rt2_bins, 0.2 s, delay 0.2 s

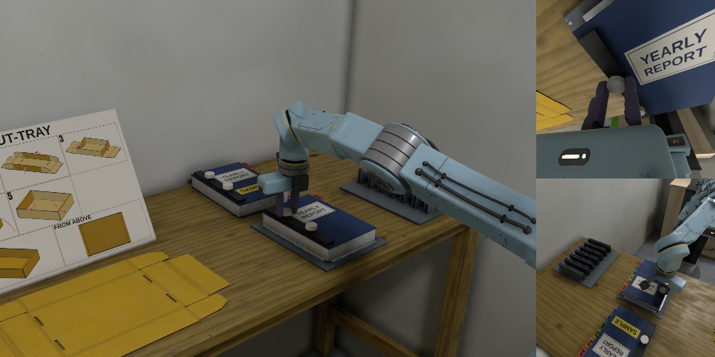R 772 -16 870, 0 1 -100, -25 -97 0, 24. Base. Camera -174 901 1531, 68 -61 -41, -66 -75 3

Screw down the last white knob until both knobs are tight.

0 129 127 128 128 129 149 118 128 128 128
